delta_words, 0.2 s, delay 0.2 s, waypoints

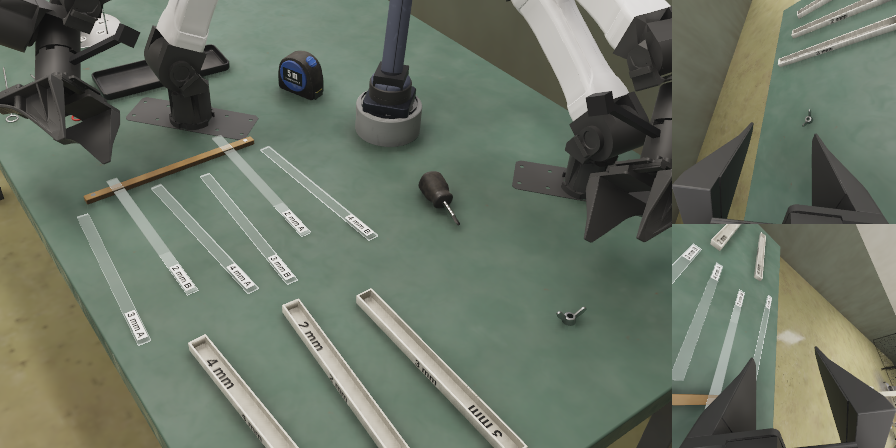R -303 557 784, 13 45 -88, -45 -77 -46, 75. L 320 567 642, -32 58 -75, -42 62 66, 75. Camera 674, 1 66 75, 100 -1 0

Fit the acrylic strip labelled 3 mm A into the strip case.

R right 2 down 1 near 5 tipnear 1 ccw 4 tipleft 5
